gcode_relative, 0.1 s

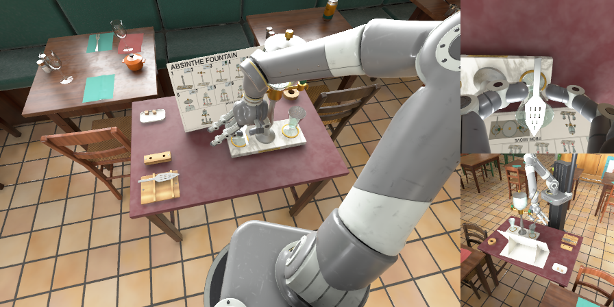R 490 203 920, -2 6 -100, -38 92 6, 21, tips 0 -24 158, 30 124 157, 0 21 160, -30 125 157. Base. Camera 7 169 1584, 50 10 -86, 19 -98 0

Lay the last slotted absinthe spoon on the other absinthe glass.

G91 G1 X0.0 Y0.0 Z0.0 A0.0 B0.0 C0.0 S20.7
